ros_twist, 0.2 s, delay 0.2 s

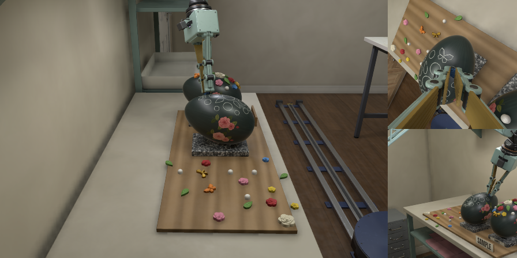R 963 142 1079, -12 43 -89, 41 -80 -44, 11. Base. Camera 965 1257 1446, 4 -90 -43, -100 -4 -1

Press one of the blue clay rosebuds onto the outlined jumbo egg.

twist: {linear: {x: -0.005, y: 0.013, z: -0.026}, angular: {x: 0.00, y: 0.00, z: 0.00}}
gripper: {position: 0.009}
cmd_vel: {linear: {x: 0.000, y: -0.001}, angular: {z: 0.00}}
